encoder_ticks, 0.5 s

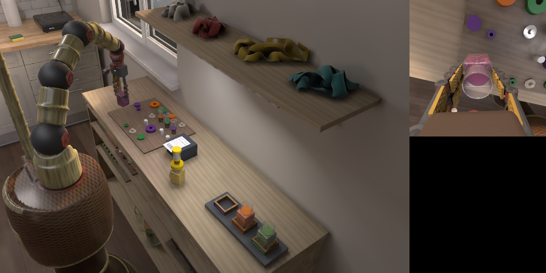R joints -44 35 22 66 1 56 30, 542 504 143, 0 1 -100, 23 -97 -1, 55. Torso joints 272. Base. Camera -130 -1107 1112, 50 63 -60, 79 -61 2
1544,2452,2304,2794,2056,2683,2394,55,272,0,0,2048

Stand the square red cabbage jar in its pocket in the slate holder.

1597,2368,2315,2862,2054,2692,2354,40,272,0,0,2048
